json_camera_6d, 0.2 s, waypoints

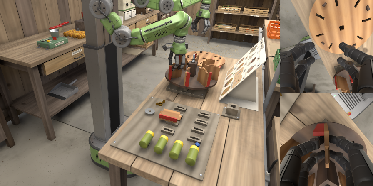R 199 -141 1162, -3 84 54, -33 -52 79, 1, tips 18 -8 146, 18 9 146, -18 9 146, -18 -8 146. L 424 -441 1495, -11 90 43, 69 38 -61, 50, tips 18 33 147, 18 -33 147, -18 -33 147, -18 33 147. Base. Camera 1414, 1 -86 -52
{"right": {"position": [0.199, -0.141, 1.162], "rotation": [-0.943, 0.156, -0.293, -0.331, -0.517, 0.790], "gripper": 0.001, "thumb": [0.018, -0.008, 0.146], "index": [0.018, 0.009, 0.146], "middle": [-0.018, 0.009, 0.146], "ring": [-0.018, -0.008, 0.146]}, "left": {"position": [0.424, -0.441, 1.495], "rotation": [0.714, -0.227, 0.662, 0.691, 0.382, -0.614], "gripper": 0.050, "thumb": [0.018, 0.033, 0.147], "index": [0.018, -0.033, 0.147], "middle": [-0.018, -0.033, 0.147], "ring": [-0.018, 0.033, 0.147]}, "base": [0.000, 0.000, 0.000]}

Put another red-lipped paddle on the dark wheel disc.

{"right": {"position": [0.199, -0.141, 1.162], "rotation": [-0.943, 0.155, -0.294, -0.331, -0.517, 0.790], "gripper": 0.001, "thumb": [0.018, -0.010, 0.146], "index": [0.018, 0.011, 0.147], "middle": [-0.018, 0.010, 0.147], "ring": [-0.018, -0.009, 0.146]}, "left": {"position": [0.424, -0.440, 1.495], "rotation": [0.714, -0.227, 0.662, 0.690, 0.382, -0.614], "gripper": 0.050, "thumb": [0.018, 0.033, 0.147], "index": [0.018, -0.033, 0.147], "middle": [-0.018, -0.033, 0.147], "ring": [-0.018, 0.033, 0.147]}, "base": [0.000, 0.000, 0.000]}
